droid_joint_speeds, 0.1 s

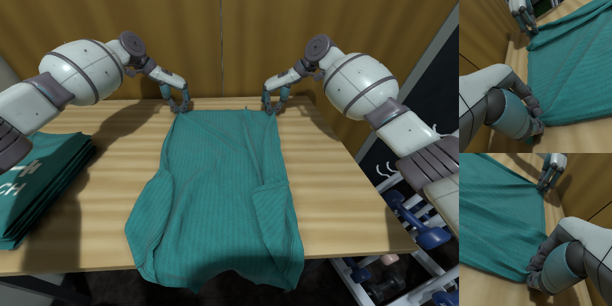R joints 102 34 -46 67 88 -81 -49, 917 -210 28, 3 2 -100, 31 95 3, 0, tips 21 46 154, 31 63 155, 6 60 155. L joints 116 31 -73 55 108 -74 -59, 947 168 30, 0 -1 -100, -20 98 -1, 0, tips 22 -47 154, 30 -71 154, 6 -65 156. Torso joints 278. Base. Head -3 44. Camera 261 -4 430, 72 -4 -70, -5 -100 0

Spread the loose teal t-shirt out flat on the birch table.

[-0.01, 0.06, 0.04, 0.15, -0.05, 0.07, -0.01, 1.00, 0.000, 0.000, 0.000, 0.000, 0.000, 0.000, 0.000, 0.000, 0.000, 0.04, 0.00, 0.03, -0.02, 0.00, -0.06, 0.01, 1.00, 0.000, 0.000, 0.000, 0.000, 0.000, 0.000, 0.000, 0.000, 0.000, 0.000, 0.000, 0.000, 0.00, 0.00, 0.00]
